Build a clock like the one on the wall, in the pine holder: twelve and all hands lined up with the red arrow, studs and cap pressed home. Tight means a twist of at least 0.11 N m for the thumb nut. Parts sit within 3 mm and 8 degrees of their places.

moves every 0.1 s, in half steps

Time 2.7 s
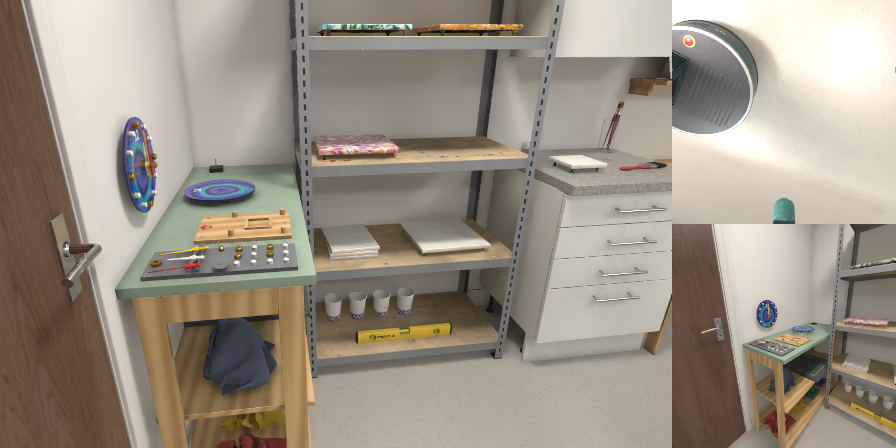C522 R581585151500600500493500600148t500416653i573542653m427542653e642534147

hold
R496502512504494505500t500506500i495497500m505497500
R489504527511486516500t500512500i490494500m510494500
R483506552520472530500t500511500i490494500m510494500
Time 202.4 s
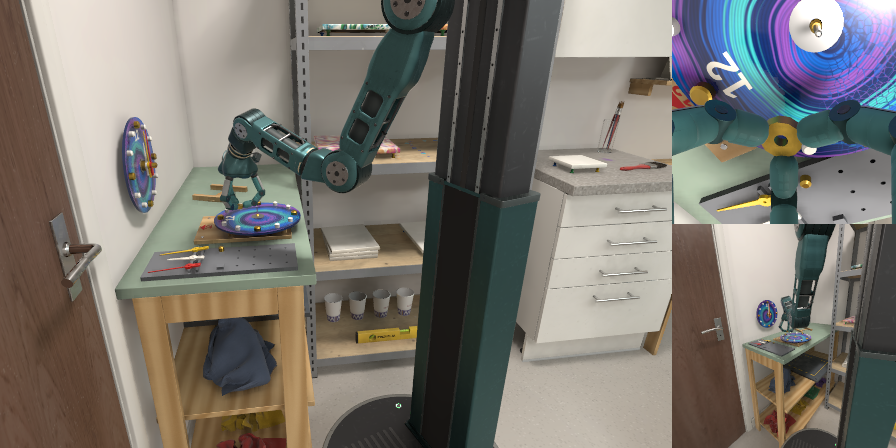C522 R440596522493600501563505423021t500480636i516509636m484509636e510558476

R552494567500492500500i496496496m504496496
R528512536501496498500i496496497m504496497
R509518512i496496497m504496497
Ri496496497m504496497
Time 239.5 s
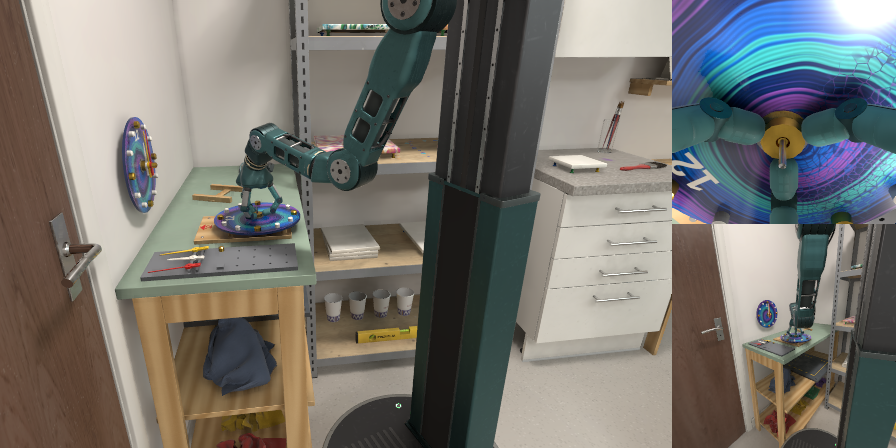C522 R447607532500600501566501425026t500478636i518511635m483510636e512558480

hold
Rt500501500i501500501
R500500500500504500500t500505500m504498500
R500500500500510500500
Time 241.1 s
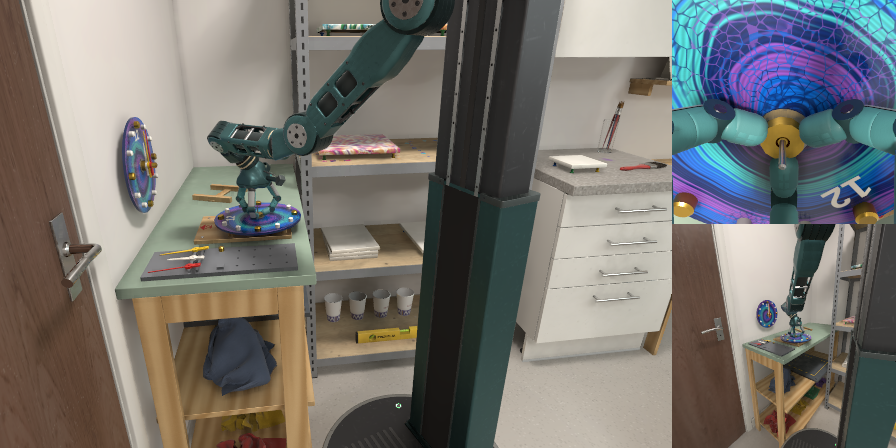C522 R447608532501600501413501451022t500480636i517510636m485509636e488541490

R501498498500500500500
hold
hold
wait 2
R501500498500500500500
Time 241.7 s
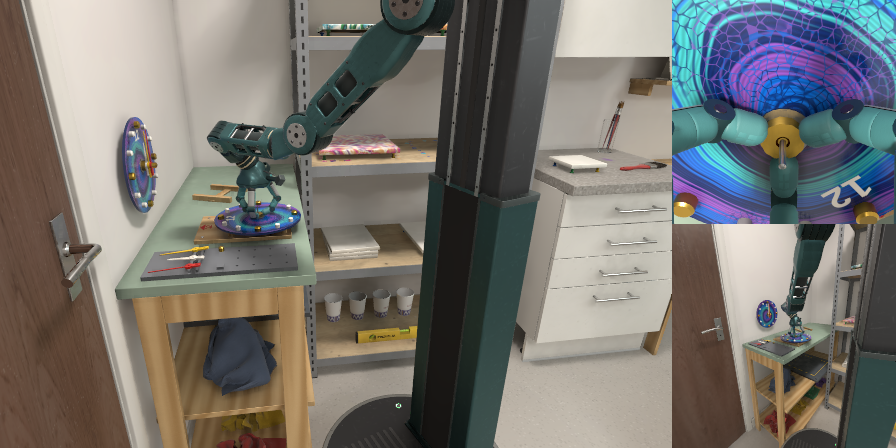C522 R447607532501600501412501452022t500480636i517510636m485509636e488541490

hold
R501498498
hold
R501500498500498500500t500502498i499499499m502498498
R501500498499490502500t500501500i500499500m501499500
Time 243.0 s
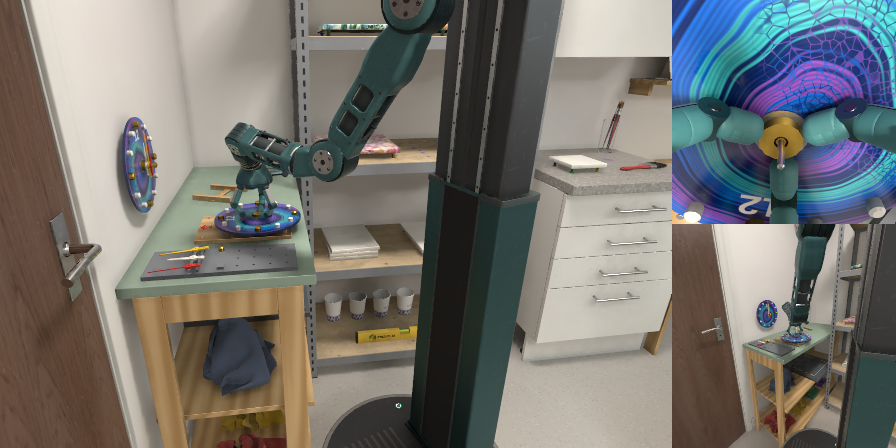C522 R447608531501600500499500400027t500477636i518511636m482510636e502554481

R502500501502394501500
R502500501502394501500t500500501
R500500503502408501500
R500500503502448501500
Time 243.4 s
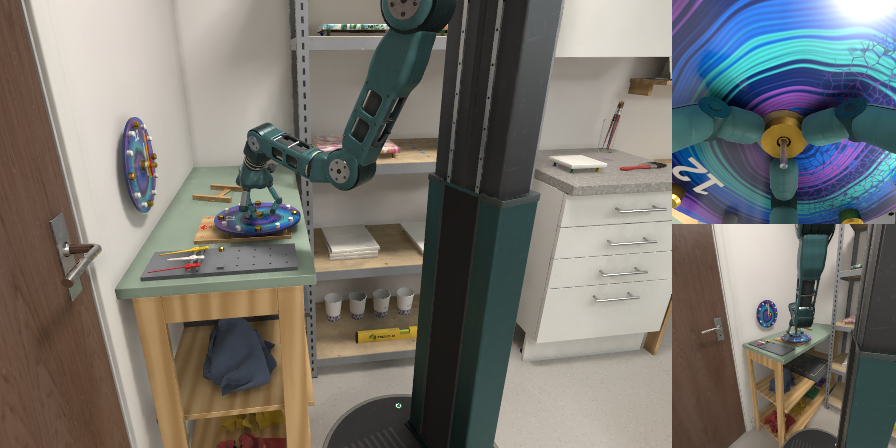C522 R447607532500600501561500421026t500477637i518511636m482510636e511558479

hold
hold
R498500499
Rt500500499
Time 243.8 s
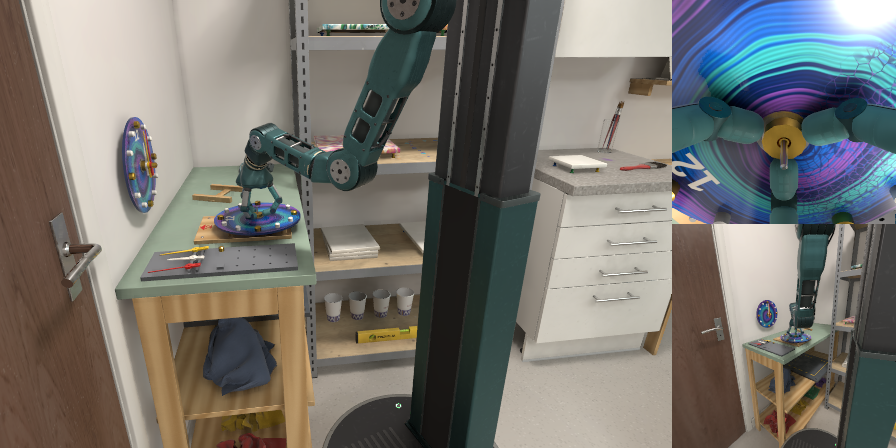C522 R447607532500600501566501425027t500477637i519511636m482510636e512558480

Ri500500499
R498500499
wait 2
R498500499500506500500t500501500i501500500m501500500
R500500500500518500500t500505501i501500501m504498500
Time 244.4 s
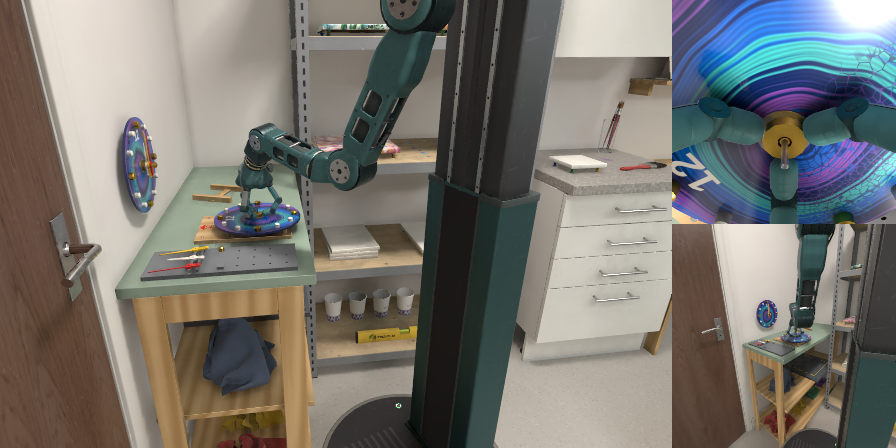C522 R447607532500600501565501424027t500477636i519511636m482510636e511558479

R501500498498554499500
R501502498498594499500t500505500m504498500
R500502500500610500500t500501499i498499500m501499499
R501502498500614500500t500502497i496497497m503498497
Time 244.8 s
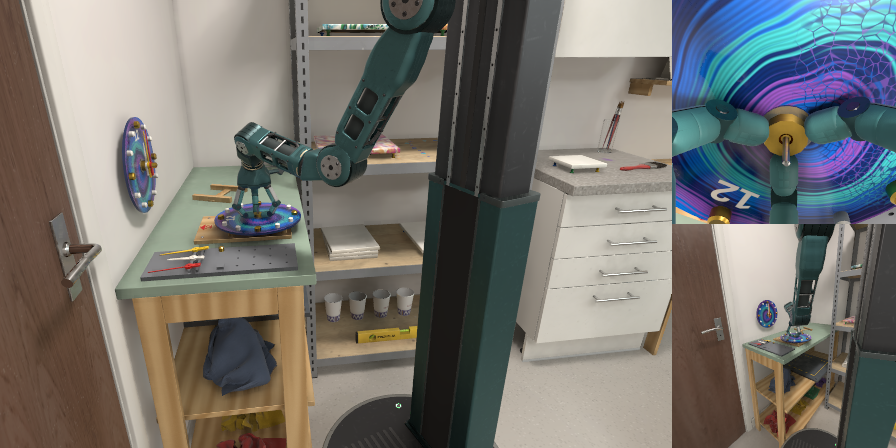C522 R446607532500600500511500401023t500481637i520511637m485508637e505555480

R501502498498614499500
R501502498500614497500i497498498
R502500497500614497500i498499499
R502500497498606499500
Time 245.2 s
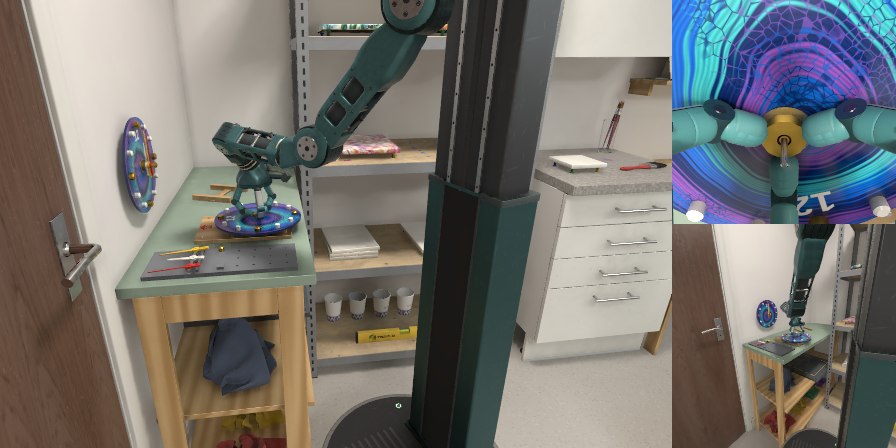C522 R447608532500600500431500428022t500480636i518511635m486508635e492546486

R502498494498566499500
R502498494498524499500
hold
hold
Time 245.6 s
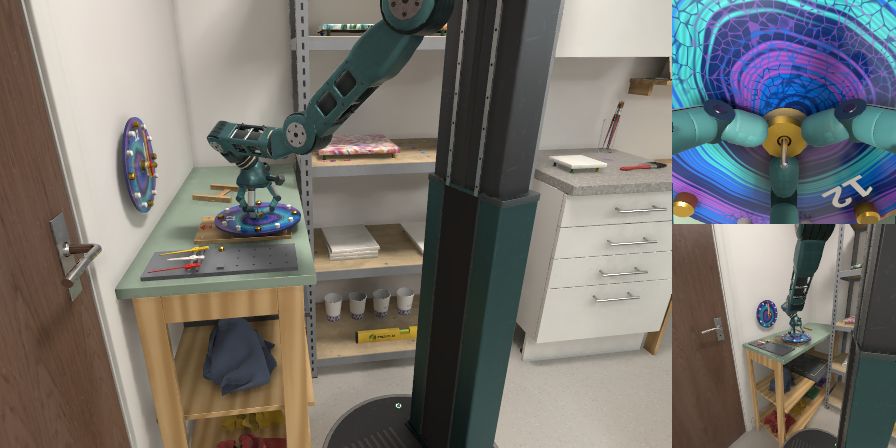C522 R447608532501600500413501451022t500480636i518510635m485509636e487541490

R501498498500500500500
hold
Rm503497498
Rm503497498
R501500498500500500500i499499500m503497498
Ri499499500m503497498
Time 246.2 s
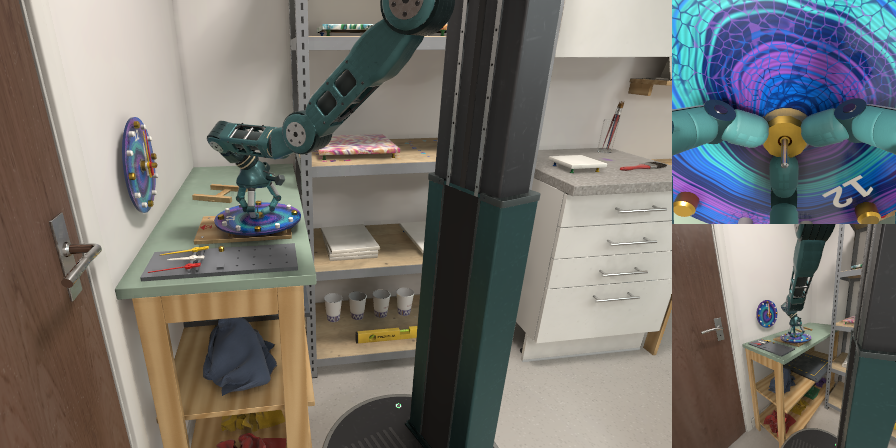C522 R447608533501600501412502452022t500480635i518510635m485509636e487540490

Rm503496498
R501498498m503496498
Ri499499499m503497498
R500500497499496502500t500501500i499499500m501498499
R499502494499488502500t500499500i500500499m500500499
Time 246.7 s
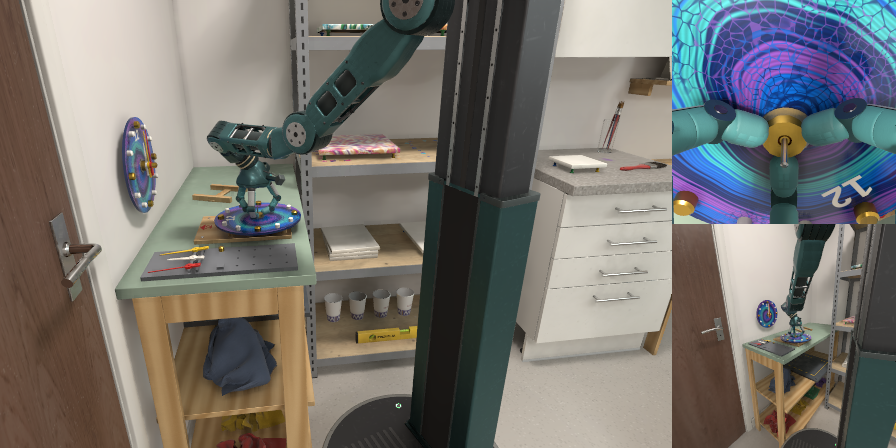C522 R447607532501600501413501451022t500480636i518511636m485509636e487541490

R499500494499480502500i501501500m499501500
R499500494499472502500t500498500i502501500m499501500
R499502494499448502500
R500502497500418500500i499500500
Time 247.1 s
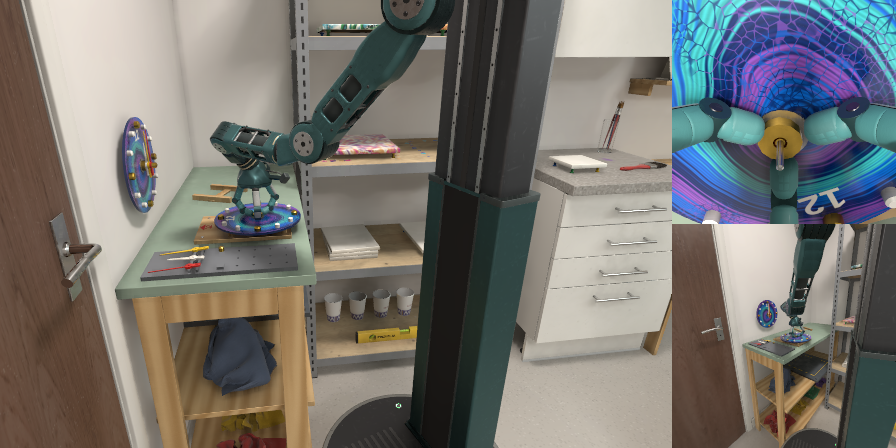C522 R447608532500600500434500425026t500478636i520511636m484509636e491545487

R500500500500400500500
R500500500502396501500t500501499
R500500500502394501500
R502500501500394500500
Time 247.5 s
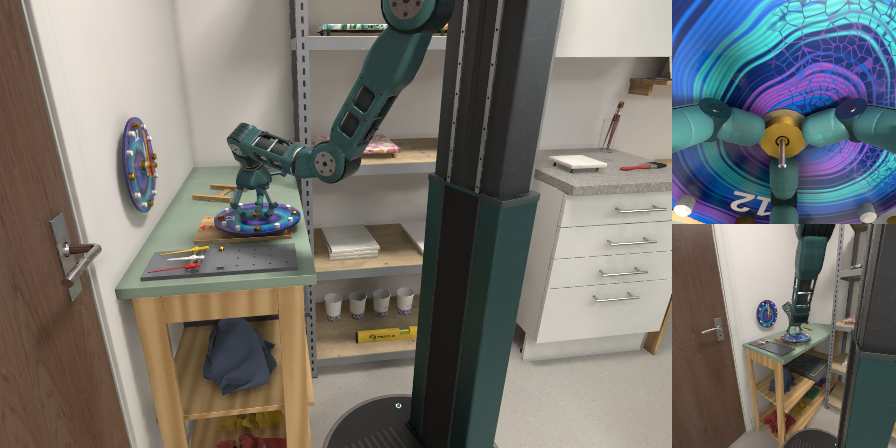C522 R447608532501600500508500400025t500478635i519511636m483510636e503554481

R502500501500396500500
R501500498500396503500t500501500
R500498500502422501500
R500498503502464501500
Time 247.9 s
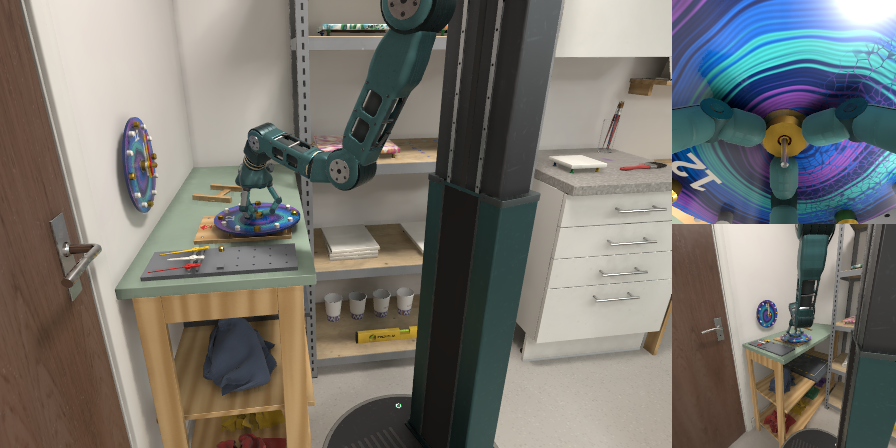C522 R447607532500600501566501425025t500479635i519511636m483510636e511558479

hold
hold
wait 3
R502502501
hold
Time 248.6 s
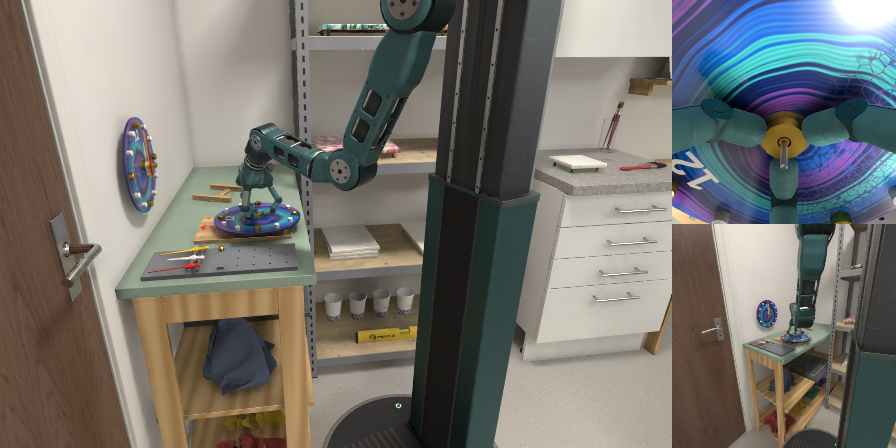C522 R447607532500600501566501425025t500479635i519511636m483510636e512558480

hold
Rt500500501i500500501
Rt500504501i497498501
hold
Rt500502500i498499500
Rt500504497i494496495m507496496
Rt500508494i489494491m512493491
Ri488493491m513493491
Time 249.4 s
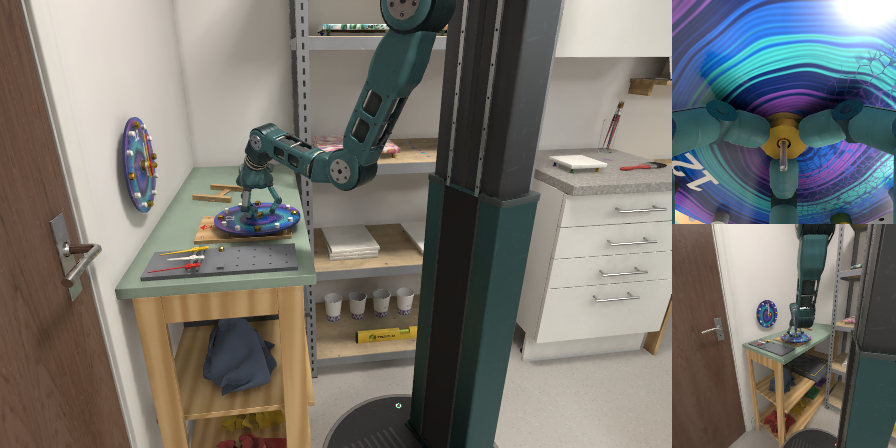C522 R447608532500600501566501425021t500481636i517510636m484509636e512558480

R500500500500504500500m512493492
R500498500500510500500
R500500500500534500500t500508495
R500500500500566500500i488493492
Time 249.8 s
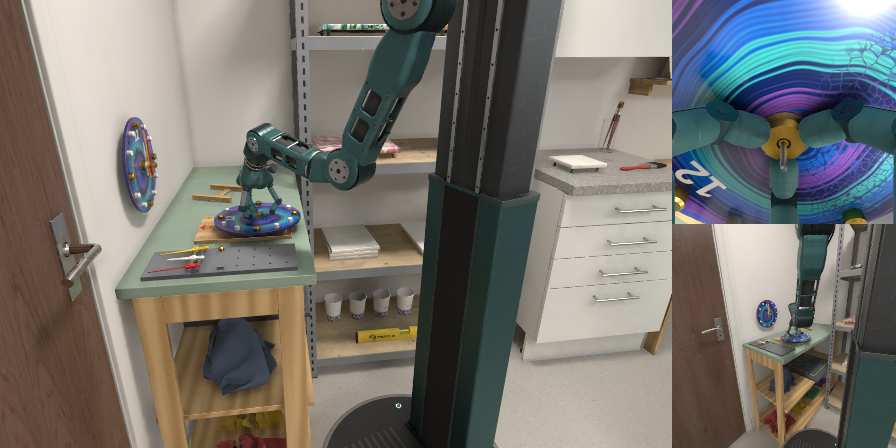C522 R447608532500600500551500414021t500481636i517510636m484509636e511558479

R501500498500584500500
R498500499500590500500t500509494i487493491m514492491
R498500499498592499500t500510493i486492490m515492489
R500500497498592499500t500511492i484491488m516491488
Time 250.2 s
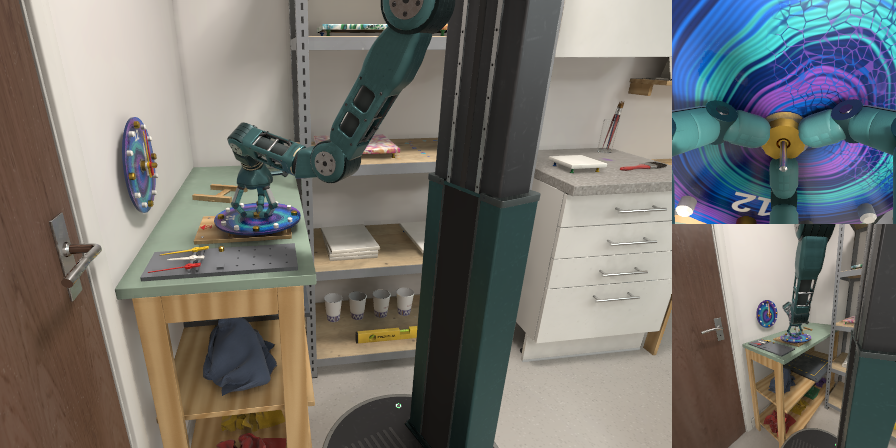C522 R447608532500600500485500401021t500481636i517510636m484509636e503554481

R500500497501592498500t500512492
R500500497501590498500
R500500497498592499500
R501500498498592499500
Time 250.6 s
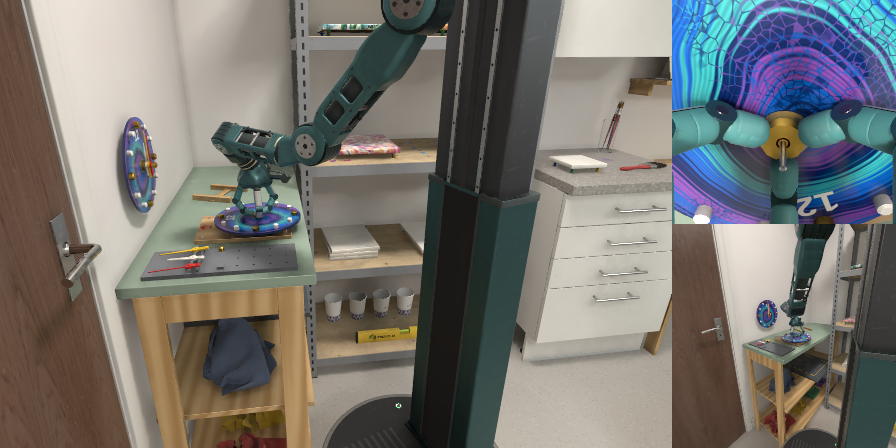C522 R447608532500600500426500433021t500481636i516509636m484509636e492546486

R501500498498568499500
R502498497498532499500
hold
hold
R501498498500500500500
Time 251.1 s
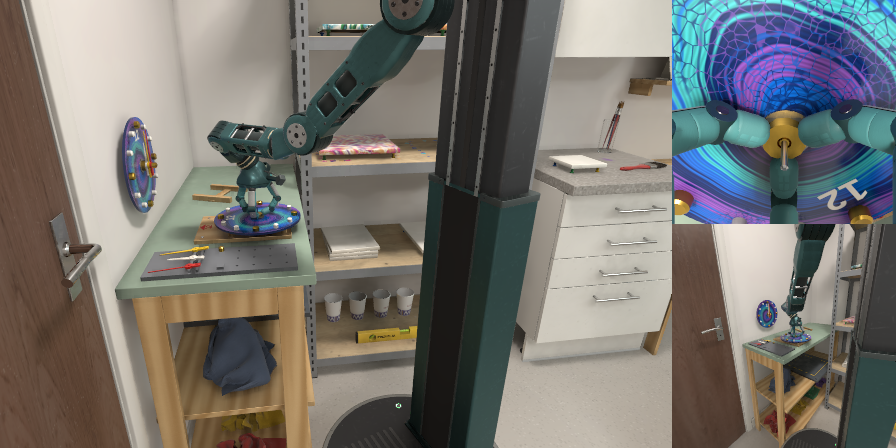C522 R447608532501600500413501450021t500481636i516509636m484509636e488541490

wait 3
Rt500510493i487493491m513492490
Rt500504498i495497497m506497497
Rt500499500i500500501m500500501
Ri501501500m499501500
Rt500498500i502501500m498501500
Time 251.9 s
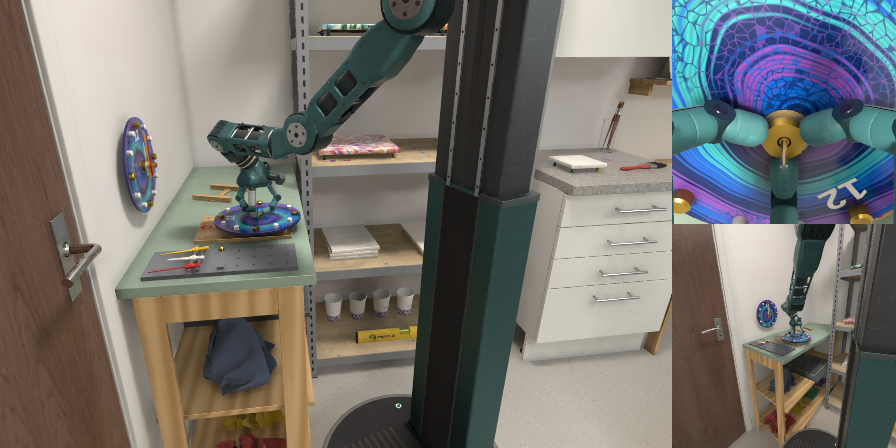C522 R447607532501600500413501450023t500480636i517510637m483510637e488541490

Rt500497500i502501499m498501499
Rt500496500i503502500m498501500
Rt500497500i502501500m498501500
Rt500499500m499501500
Rm499501500
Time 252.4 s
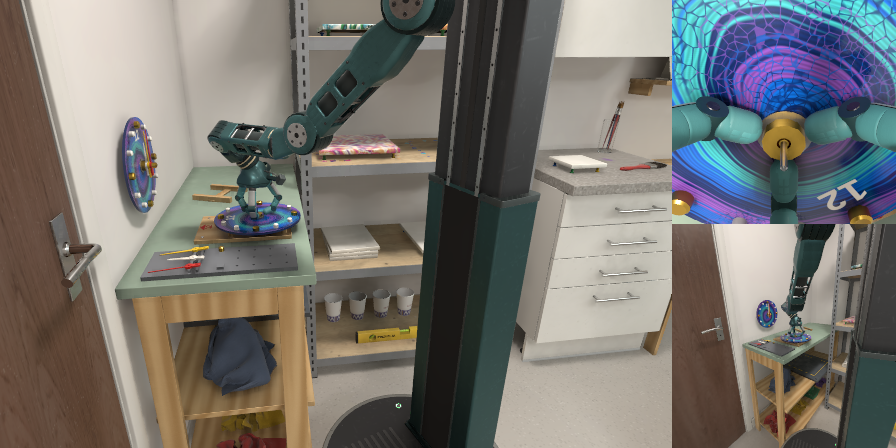C522 R447607532501600500413501450030t500476636i520512636m480512636e488541490

hold
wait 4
R500494497
R500486497
R500472497
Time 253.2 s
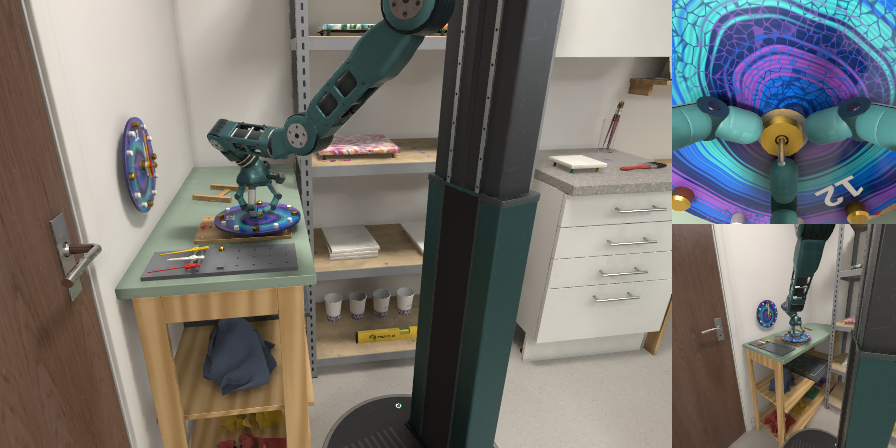C522 R447606532501600500413501450030t500476636i520512636m480512636e488541490

R496462495
R476464469500488503500
R452472438500472503500
R438484413500462503500
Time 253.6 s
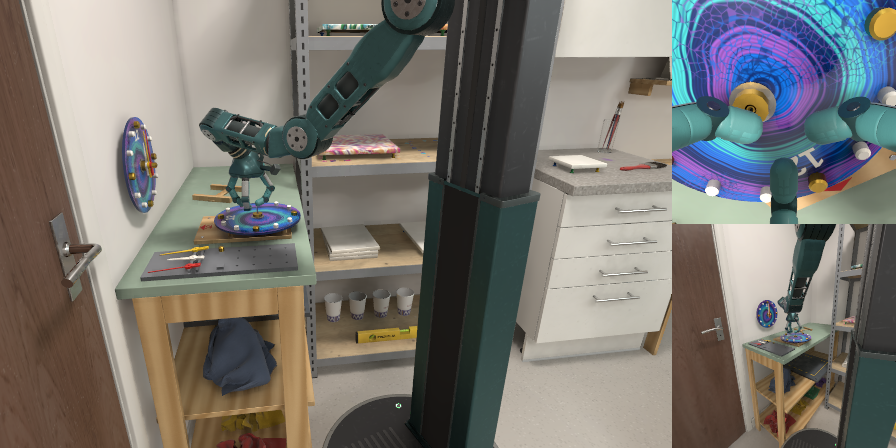C522 R443599527499600500417500445030t500476636i520512636m480512636e487542485

R434492399501458506500
R438502393501458506500
R444510392501458506500
R452518391500460507500
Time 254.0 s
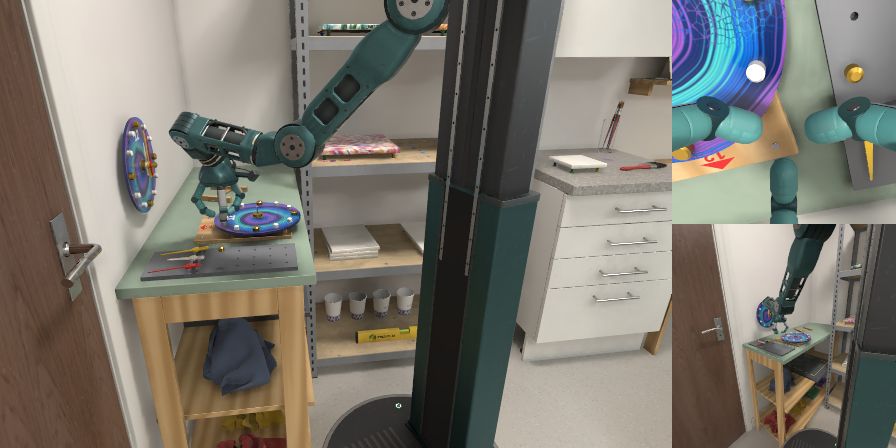C522 R428599502496600501441498419030t500476636i520512636m480512636e484544472

R458526390500460507500
R467532392499462504500
R474536399499466504500
R484536432499476504500
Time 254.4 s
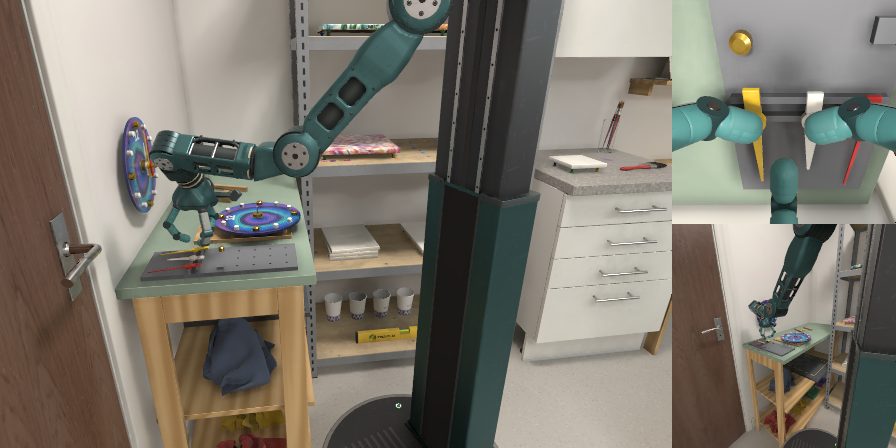C522 R421604481493600499464496407030t500476636i520512636m480512636e485546461

R494532468499488502500
R499520492
R500506500499500502500
R499500502
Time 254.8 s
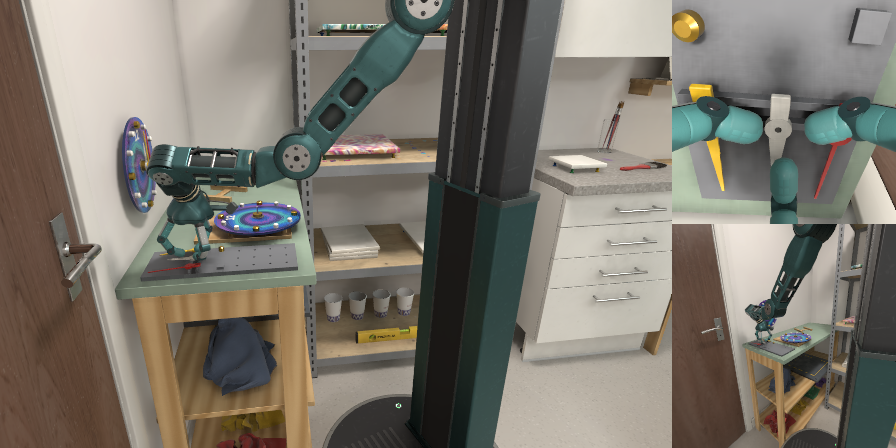C522 R419610474492600498472496404030t500476636i520512636m480512636e485546459

hold
Rt500502500i499499500m502499500
R499504502m502499499
R499510504499502502500t500505497i493496496m507496496
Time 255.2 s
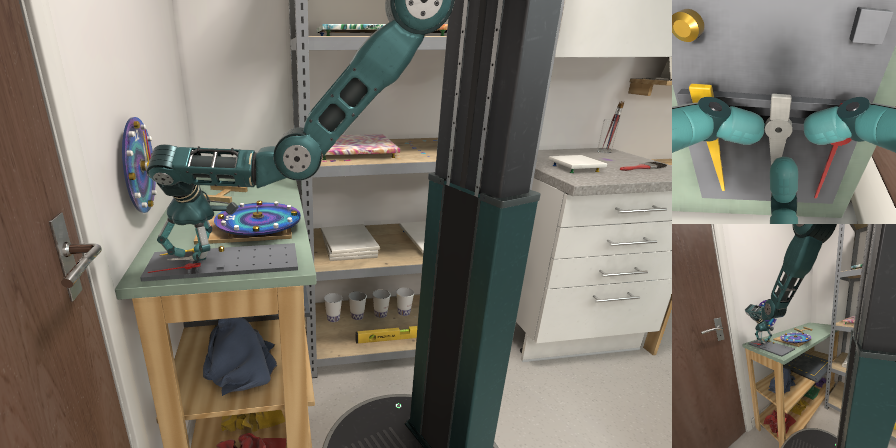C522 R419610474491600498472495404028t500478636i519511636m481511636e485546459

R499512504t500503500i497498500m503499500
R499510502t500503499i495497498m505497498
Rt500499502i501501502m499501502
Rt500501499i498499499m502499499
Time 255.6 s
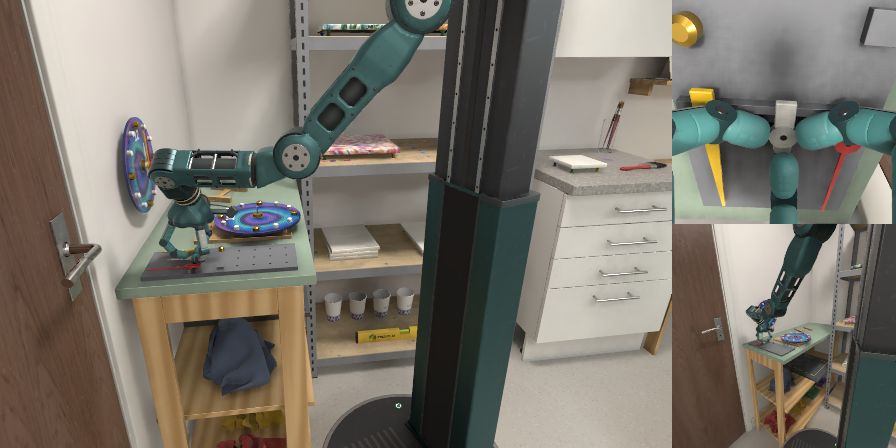C522 R419612475490599497471495404019t500481635i515509635m485508634e485546459

Rt500506497i492495496m508496496
Rt500500501i501501502m499501502
hold
R502502501i503502503m500500504
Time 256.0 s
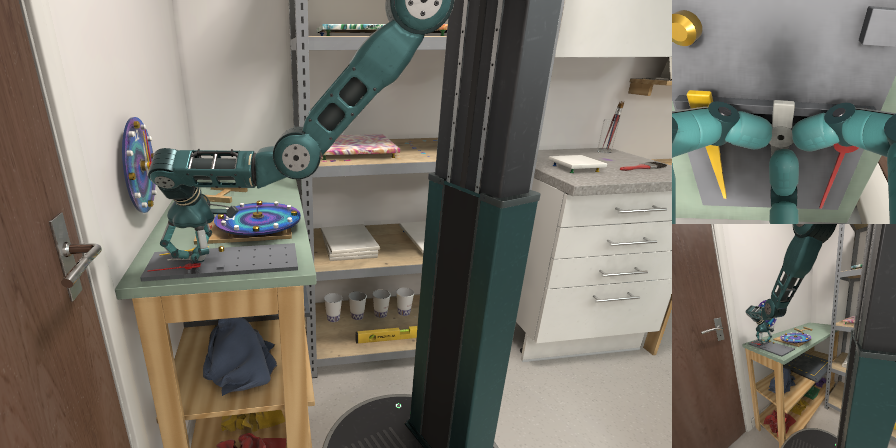C522 R419612475490599497471495404017t500482636i514508636m486508635e485546459

Ri501501501m503498501
hold
Rm505497500
hold
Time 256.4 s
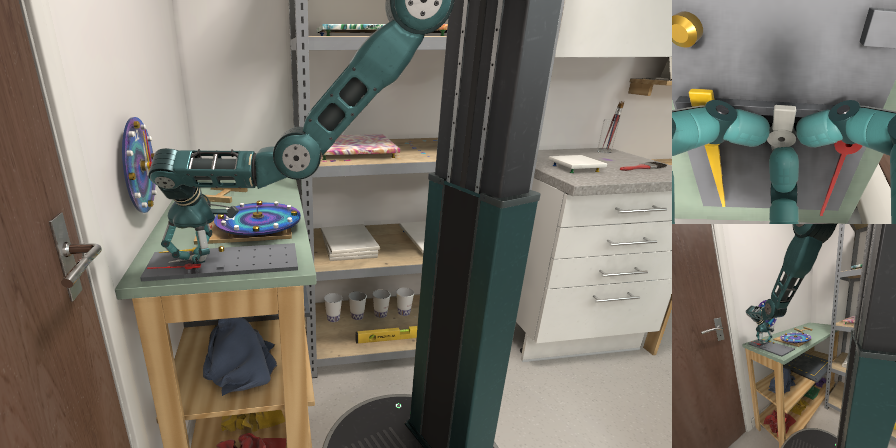C522 R419612475490599497471495404017t500481637i516509637m489506636e485546460

Rt500501500m501500500
Rt500503499i497498498m502499498
hold
Rt500503499
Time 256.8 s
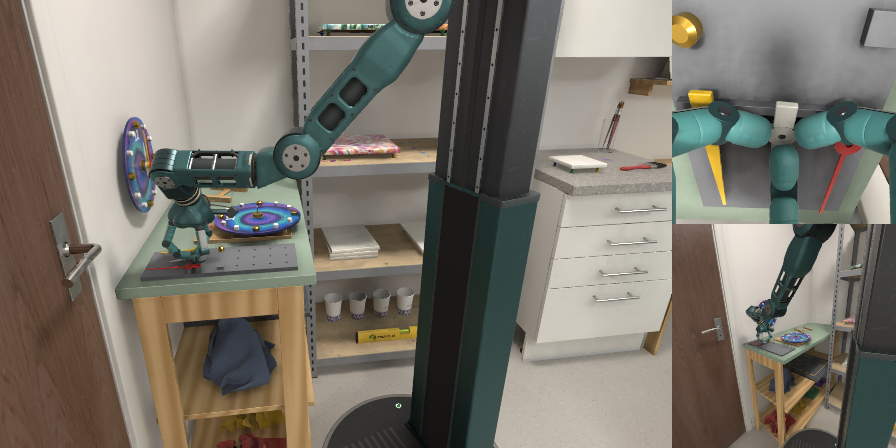C522 R419612475490599497471495404013t500482636i514508636m491505636e485546460

Ri498499499
R501498498
R501492498
R500482503
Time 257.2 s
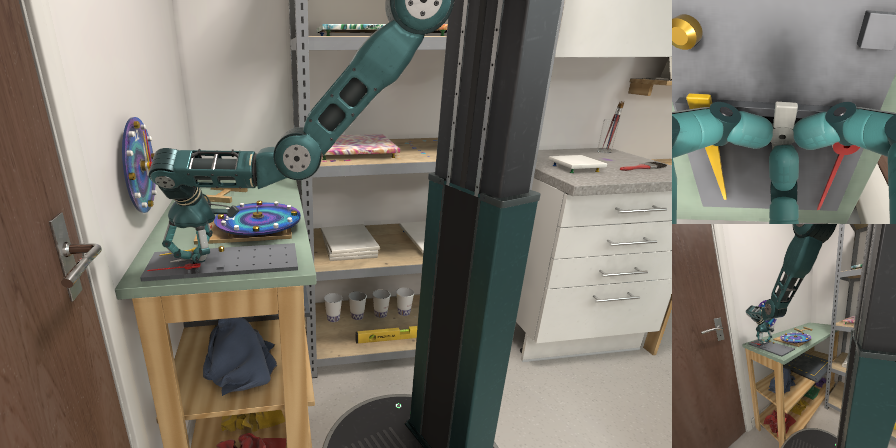C522 R419612475491600497471495404013t500483636i514508636m491505636e485546459

R502474507
R513472525
R528474559
R543476586
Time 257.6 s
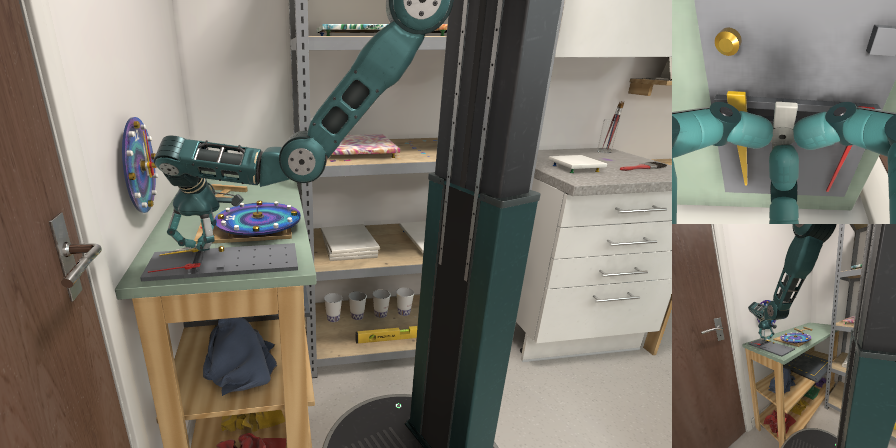C522 R422606481490599498471495404013t500483636i514508636m491505636e489549462

R549478598
R551478602501498498500
R551478604
R551480602
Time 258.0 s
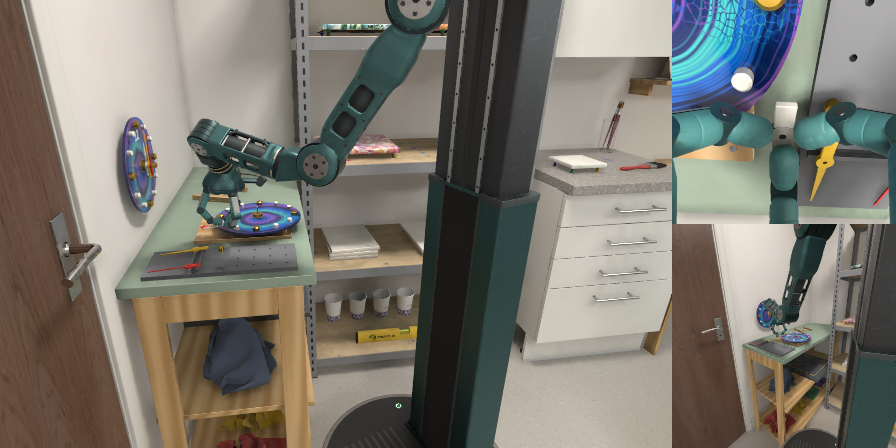C522 R433601504491600497472495404013t500483636i514508636m491505636e496553471

R551480602
R549478600
R547480596
R539490575
